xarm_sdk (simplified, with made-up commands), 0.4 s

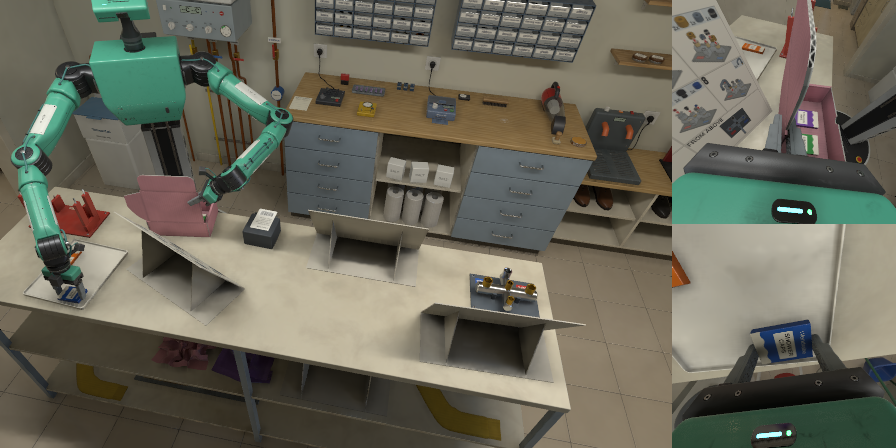R 800 -321 24, 10 -6 -99, 44 90 -1, 78. L 596 128 187, -23 -79 -57, -95 31 -5, 7. Base. Camera 1946 270 1308, -68 22 -70, 27 96 4
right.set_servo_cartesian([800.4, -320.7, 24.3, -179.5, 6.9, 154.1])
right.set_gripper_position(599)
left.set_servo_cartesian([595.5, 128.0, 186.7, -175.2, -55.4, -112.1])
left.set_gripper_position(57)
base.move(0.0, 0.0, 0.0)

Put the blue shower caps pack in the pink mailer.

right.set_servo_cartesian([800.8, -319.7, 61.5, -179.6, 6.9, 154.1])
right.set_gripper_position(539)
left.set_servo_cartesian([595.4, 127.8, 180.8, -176.1, -54.8, -111.1])
left.set_gripper_position(0)
base.move(0.0, -0.1, 0.0)
